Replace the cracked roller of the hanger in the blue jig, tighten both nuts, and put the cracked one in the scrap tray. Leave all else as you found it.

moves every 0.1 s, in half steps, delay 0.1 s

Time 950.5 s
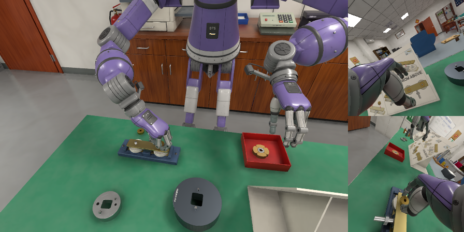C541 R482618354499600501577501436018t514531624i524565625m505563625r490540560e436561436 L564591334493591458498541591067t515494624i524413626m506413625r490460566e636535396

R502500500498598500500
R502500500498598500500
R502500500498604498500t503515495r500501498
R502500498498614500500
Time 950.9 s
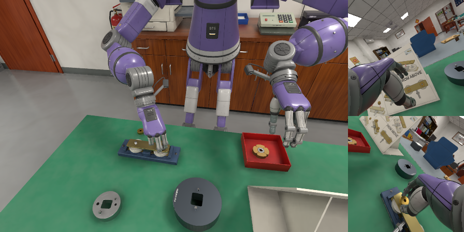C541 R482618355500600501515501401018t514530624i524565625m505563624r490542558e439569443 L564591334493591458498541591067t515494624i524413626m506413625r490460566e636535396

R502500498498616500500
R500500496500618500500t503516495m501496498r500501499
R500500496500620502500
R500498498500618502500e608522442
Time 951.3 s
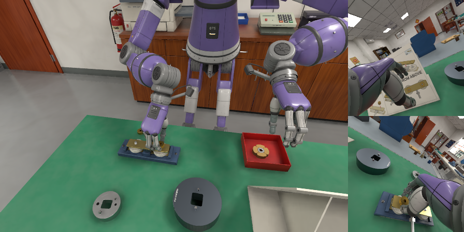C541 R482618354501600500437501423019t514529624i524564625m506562624r490543556e458580438 L564591334493591458498542591067t515494624i524413626m506413625r490460566e636535396

R500500498500618502500
R500500498502604502500
R500498500502562502500t506517495m500496499
hold
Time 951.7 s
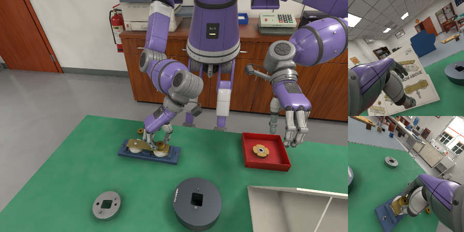C541 R482618354501600499402501479019t513529624i524563625m507563624r490543556e476581428 L564591334493591458498542591067t515494624i524413626m506413625r490460566e637535396

hold
R500500498502500502500
hold
hold
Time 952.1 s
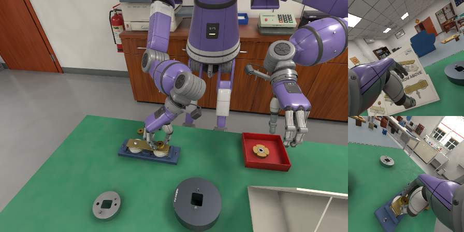C541 R482618354500600499402500481019t514529624i524564625m507562625r490543556e476581428 L564591334493591458498542591067t515494624i524413626m506413625r490460566e636535396

R500500498502496500500t503512497i499495498m500498499
R500500498502490500500t501503500i500499500m500499500
R500500498502484500500t500499500i500501500m500501500
R500500498502472498500t500499500i500501500m500502500e470500512
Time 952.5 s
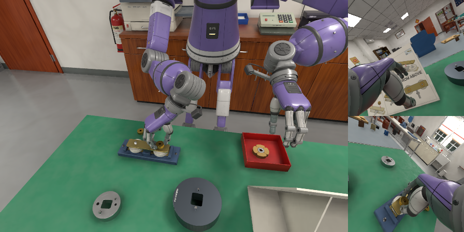C541 R482618354499600500403499476022t514527624i524564625m507563625r490543556e475581429 L564591334493591458498542591067t515494624i524413626m506413625r490460566e637535396

R500502498502438498500t501499500i500502500m500502500
R500502498502406500500t501499500i500503500m500502500
R500502502502390500500t500496500i500506500m500506500r500499502e398488554
R500502502502384500500t500495499r500499505
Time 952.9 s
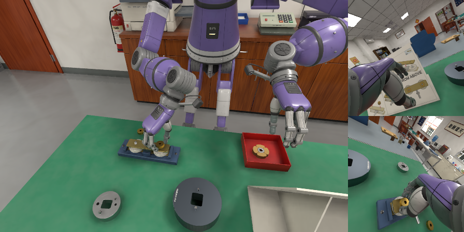C541 R482618354499600500432500426028t515524625i524568625m507567625r490543556e460580437 L564591334493591458498541591067t515494624i524413626m506413625r490460566e637535396

R500500502502382498500r500499505
R500500502502382498500t500499500m500502500r500499506
R500500500500384498500t500501500i499500500r500499505e416438512
R500502500502386498500r500499504
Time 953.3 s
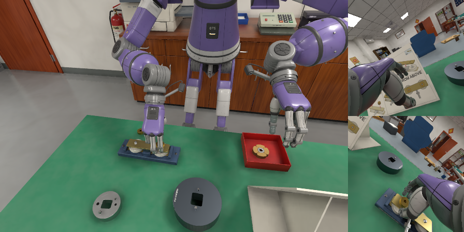C541 R482619354499600500509500400035t515521624i524571625m507571625r490541564e441571443 L564591334493591458498541591067t515494624i524413626m506413625r490460566e636535396

R498500500502396496500t500501500
R496498498500402496500
R498498498500406498500
R498498498502404498500
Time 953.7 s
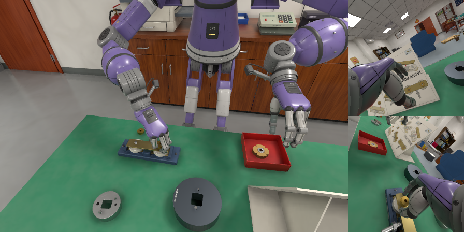C541 R482619354499600500573501432034t515522624i523571625m507571625r490540566e435561437 L564591334493591458498542591067t515494624i524413626m506413625r490460566e636535396

R500498498502404498500
R502498498502396498500
R502498498502390498500
R502498500502384498500
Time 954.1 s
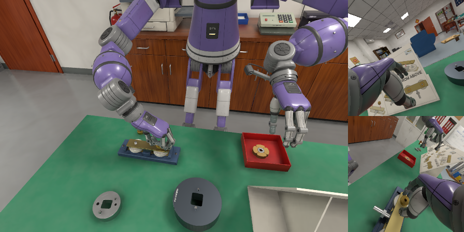C541 R482619354499600500600501498034t515522624i523571625m507571625r490540566e446557422 L564591334493591458498542591067t515494624i524413626m506413625r490460566e636535396

R502498500502390498500
R504496500502428500500
hold
hold
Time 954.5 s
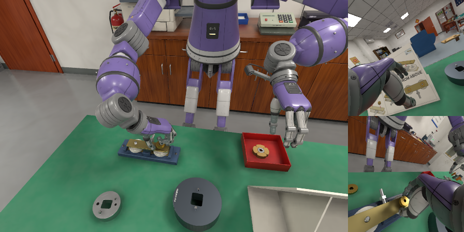C541 R482619354501600500588500548034t515522624i523571625m507571625r490540566e461551408 L564591334493591458498541591067t515494624i524413626m506413625r490460566e636535396

R498498500500500502500
hold
R500500500500500500500
Rt500502500i500498500m500498500
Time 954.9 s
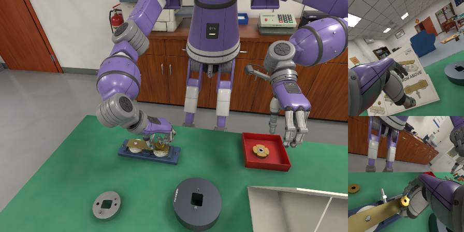C541 R482618354500600500588500548034t515522624i523571625m507571625r490540566e461551408 L564591334493591458498541591067t515494624i524413626m506413625r490460566e636535396

R500500500500502500500t500504500i500495500m500496500
R500500500500504500500m500496500
R500500500500504500500t500503500i500495500m500496500
R500502500500504500500t500503500i500495500m500496500
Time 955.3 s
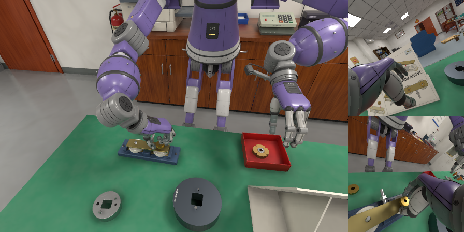C541 R482618354500600500589500546026t515526624i523567625m507567625r490540566e460552409 L564591334493591458498541591067t515494624i524413626m506413625r490460566e637535396

R500500500500506500500t500503500i501500500m500495500
R498500500500506500500t500503500i500501499m500501500
R498500500500508500500t500501501i500501500
R500500500500518500500t500504499i499494499m500496498
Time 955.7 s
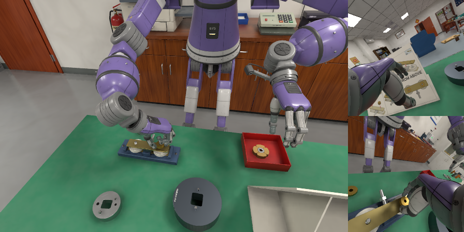C541 R482618354500600500591500542024t515528624i524567625m507567625r490540566e458552410 L564591334493591458498541591067t515494624i524413626m506413625r490460566e637535396

R500502500500554500500t501511497i499491499m499492498r500500497e440520548
R498502500500592500500t501513496i499490498m499492498
R498500502500612500500t501511497i499493498m500496499r500500497
R498500500498618500500t503512497i498492498m500496499r500500497
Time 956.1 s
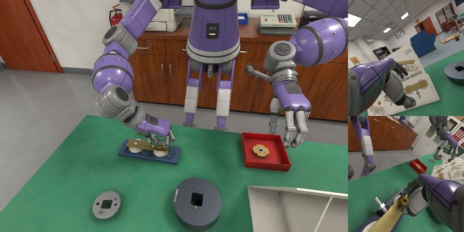C541 R482619354499600501599501489019t513530624i524564626m506563625r490540563e444558423 L564591334493591458498541591067t515494624i524413626m506413625r490460566e637536396

R498500500498610500500t504513496i498491497m500495498e436512582
R498500500498600498500t504514496m500494498r500500497
R500502500498594498500r500501497e478518552
R502500500498592500500i498490497
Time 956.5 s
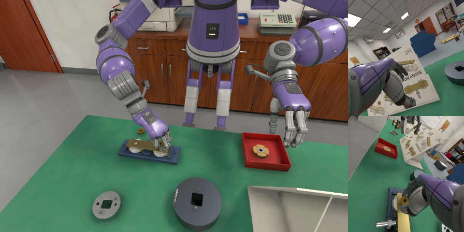C541 R482619354499600501565501424019t515530624i524564625m506563625r490541559e435561437 L564591334493591458498542591067t515494624i524413626m506413625r490460566e637536396

R502500500498594500500
R502500500498602500500r500501498
R502500500498612500500
R502500498498618502500
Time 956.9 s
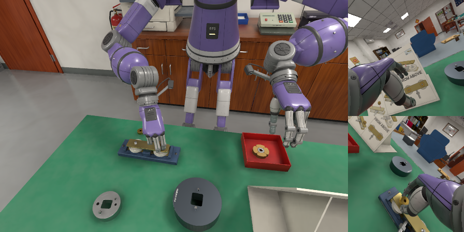C541 R482619354501600501498501400019t514530624i524564625m506563625r490542557e440570442 L564591334493591458498541591067t515494624i524413626m506413625r490460566e637536396

R500500498498616502500
R500498498498616502500
R500498498500616502500e606526446
R502498498502616502500
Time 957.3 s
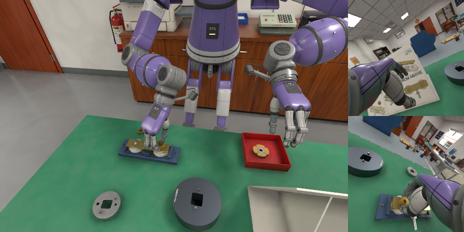C541 R482619354501600500425501434019t514529624i523563625m506562624r490542556e460580435 L564591334493591458498542591067t515494624i524413626m506413625r490460566e637536396

R502498498502610502500
R502500500502570502500t504517495i499492498m500497499r500501499
R502498500500526504500
hold
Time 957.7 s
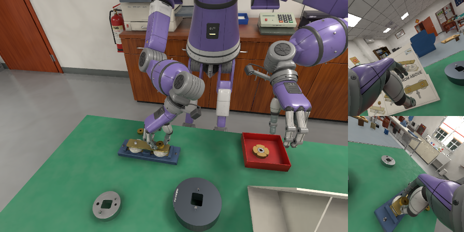C541 R482619354500600500402500481019t513529624i524563625m506563625r490543556e474580427 L564591334493591458498541591067t515494624i524413626m506413625r490460566e636535396

hold
R500500498502496500500t504512497i499494498
R500500498502490500500t501504499i500498499m500499499
R500500498502484500500t500499500i500501500m500501500
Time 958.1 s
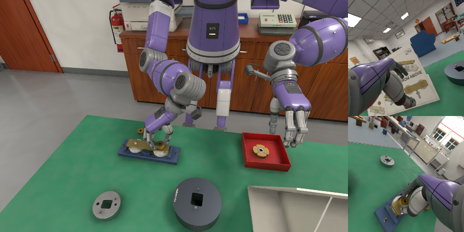C541 R482619354500600500402500479020t513528624i524564625m506563625r490543555e474580428 L564591334493591458498542591067t515494624i524413626m506413625r490460566e637535396

R500500498502472500500t500499500i500501500m500502500e472498510
R500500498502438500500t500499500i500502500m500502500
R500500498500406500500t500498500i500503500m500502500
R500500500500388500500t500495500i500507500m500506500r500499502e396486554
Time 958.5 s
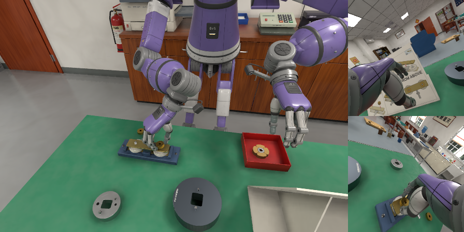C541 R482619354500600500419499441025t514525624i524566625m506565625r490543555e463580433 L564591334493591459498541591067t515494624i524413626m506413625r490460566e636535396

R500500502502386498500t501495500r500499505
R498500502502382498500r500499505
R500502502502384498500t501500500i500501500r500499505
R500500502500384500500r500499505e420438512
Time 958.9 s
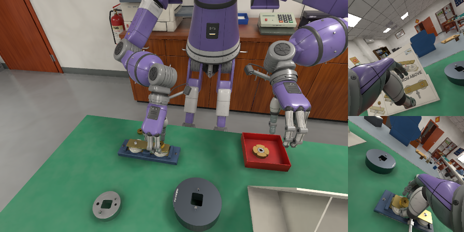C541 R482619354499600501488501401035t514521624i524572625m506571625r490542561e443572442 L564591334493591458498542591067t515494624i524413626m506413625r490460566e636535396

R500500500500386498500r500499505
R498500500502396498500r500499503
R496498498502402498500
R498498498500406498500
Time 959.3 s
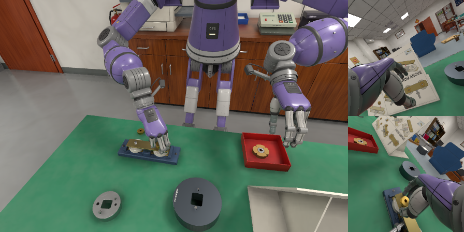C541 R482619355498600501560502420034t515522624i524572625m506571625r490540566e434561438 L564591334493591458498542591067t515494624i524413626m506413625r490460566e637536396

R498498498500404496500
R500498498502404496500
R502498498502396498500
R504498498502390500500
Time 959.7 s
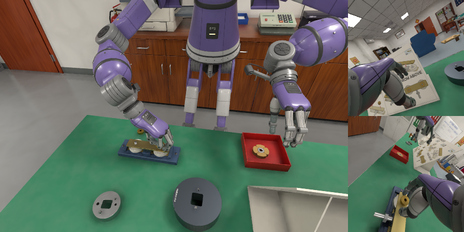C541 R482619354499600500597501477034t515522624i524572625m506571625r490540566e441558426 L564591334493591458498542591067t515494624i524413626m506413625r490460566e636536396

R504498498502386500500
R502498500502392500500
R502498502502430500500
R502496500502472500500
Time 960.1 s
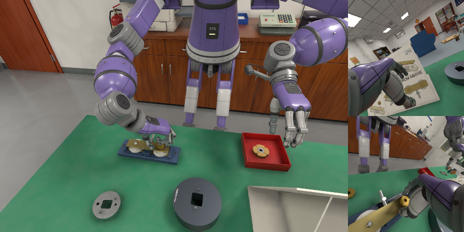C541 R482619354501600500589500546034t515522624i524572625m506571625r490540566e459551409 L564591334493591458498541591067t515494624i524413626m506413625r490460566e636536396

hold
hold
R500502500500502502500t500502500i500497500m500498500
R500502500500504502500t500505500i500495500m500495500
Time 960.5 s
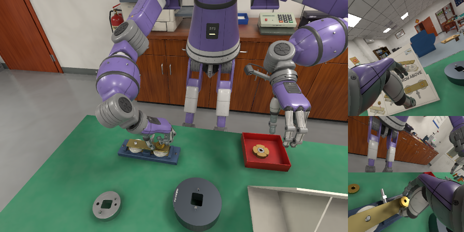C541 R482619354500600500588500548033t515522624i524571625m506571625r490540566e460551408 L564591334493591458498541591067t515494624i524413626m506413625r490460566e637536396

R500500502500504500500i500495500
R500498500500504500500t500504500i500494500m500495500
R500500500500506500500t500504500i500495500m500495500
R500500500500506500500t500504500i500497500m500501500
